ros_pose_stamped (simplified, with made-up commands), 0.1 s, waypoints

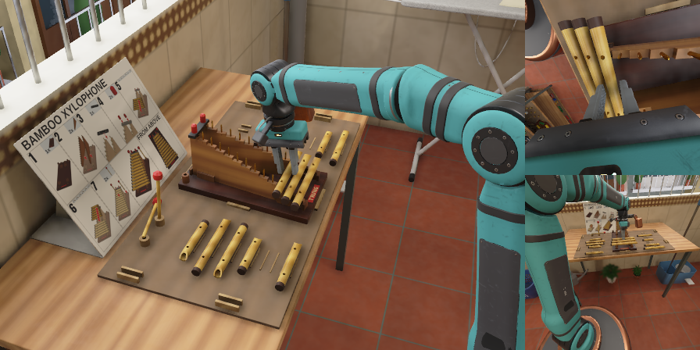R 509 -450 866, -17 3 -99, 96 -21 -17, 25. Camera 432 609 1646, 10 -79 -60, -99 -13 0
pose: {position: {x: 0.5090, y: -0.4504, z: 0.8662}, orientation: {x: -0.776, y: -0.625, z: 0.056, w: 0.064}}
gripper: {position: 0.0252}

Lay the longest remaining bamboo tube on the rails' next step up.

pose: {position: {x: 0.5193, y: -0.4352, z: 0.9023}, orientation: {x: -0.776, y: -0.625, z: 0.055, w: 0.061}}
